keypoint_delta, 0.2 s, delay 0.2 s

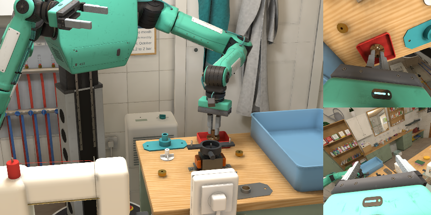R -186 229 1273, 96 7 -26, -27 17 -95, 110. L 188 679 1485, 0 100 -1, -90 0 43, 14. Base. Camera 733, 0 37 93, 100 0 0

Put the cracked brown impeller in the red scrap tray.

R500500500 L499522501513500494488500506 B500500500
